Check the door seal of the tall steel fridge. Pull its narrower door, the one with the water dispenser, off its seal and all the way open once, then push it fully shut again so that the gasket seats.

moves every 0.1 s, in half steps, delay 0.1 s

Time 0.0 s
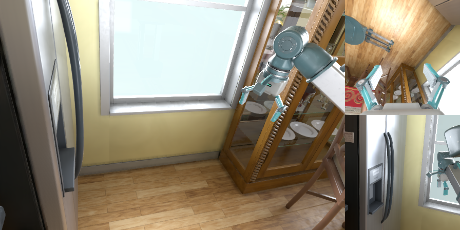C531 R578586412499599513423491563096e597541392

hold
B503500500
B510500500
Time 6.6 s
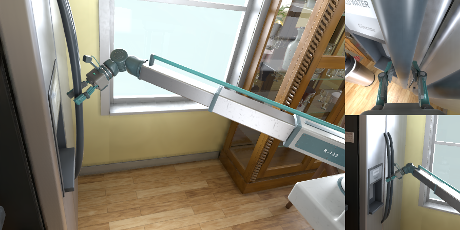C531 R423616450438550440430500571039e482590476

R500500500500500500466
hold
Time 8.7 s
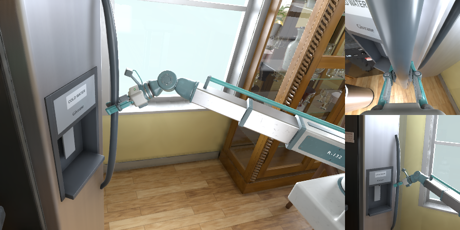C531 R461616439415550487484500599026e531591442

R577500424501544502500
R572502419502544499500
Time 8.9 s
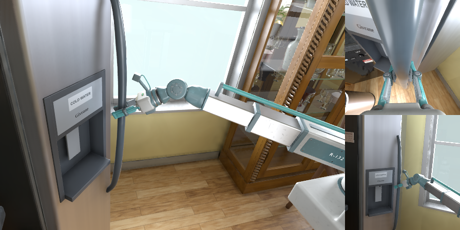C531 R468616433413550499498500600026e539591431

R565502414502544499500
R558502411502544499500
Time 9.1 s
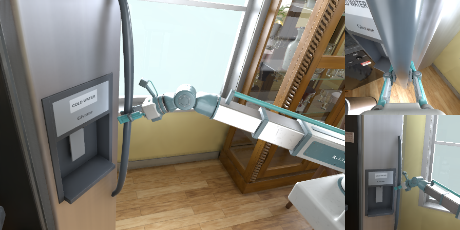C531 R474616426414550511512500599026e546592420

R552502408500544500500
R546502404500544500500
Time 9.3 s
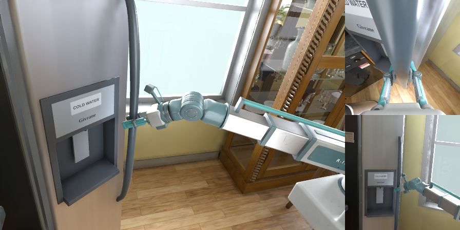C531 R479616419416550522526500597026e551592408

R539502401500544500500
R533502398500544500500
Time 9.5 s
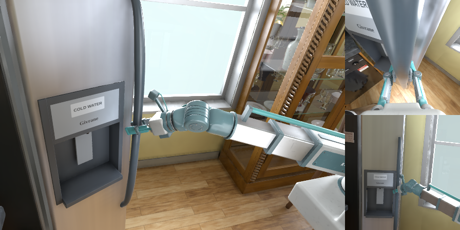C531 R484616411420550533539500592026e553592396

R525502395500544500500
R517502395502544499500
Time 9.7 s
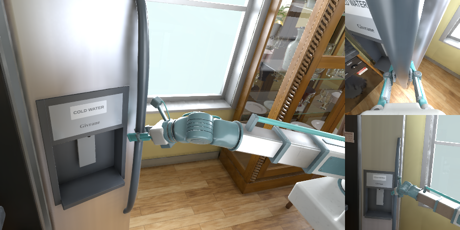C531 R487616402426550544551500586026e554592383

R510502398502544499500
R504502404502540499500
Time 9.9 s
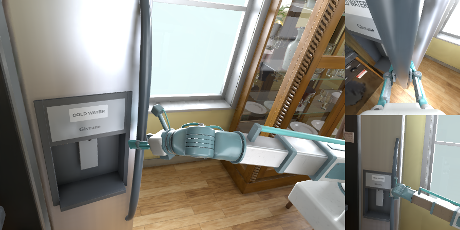C531 R488616393432550554562500578026e552592371

R498502414502536499500
R495502428502530499500
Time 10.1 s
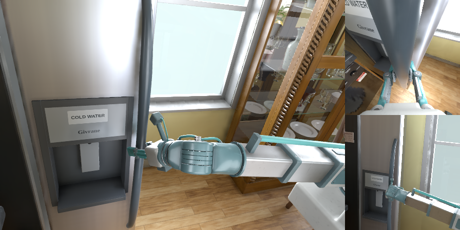C531 R489616385439550562571500570026e548591359

R492502440500524500500
R491502455500518500500
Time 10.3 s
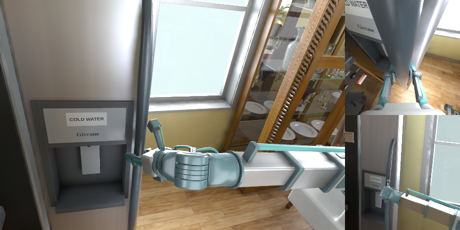C531 R489616379445550567578500563026e544591350

R491502464499514498500
R492502473499510498500
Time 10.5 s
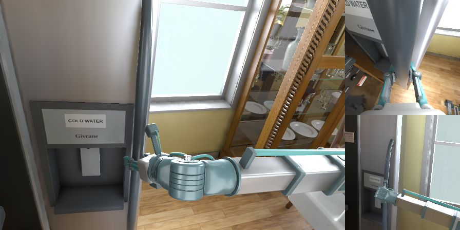C531 R488616375449550570581500559026e541591344

R494502481501506497500
R494502489502502499500
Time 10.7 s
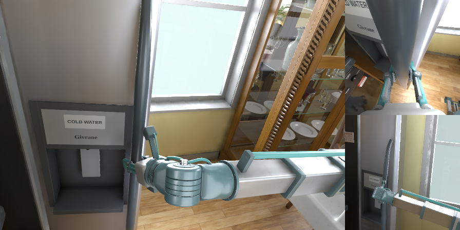C531 R488616373452550572583500556026e539591341

hold
hold
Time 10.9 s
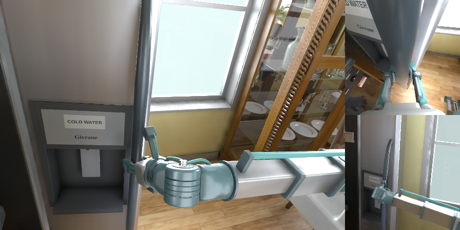C531 R488616373452550572583500556026e539591341

hold
R496502500502498499500
R499502514502490499500
R501502538502480499500
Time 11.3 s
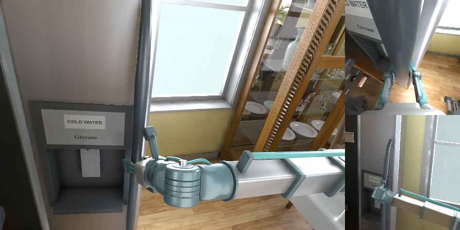C531 R488616373452550572583500556026e539591341

R503502564499470498500
R502502588499462498500
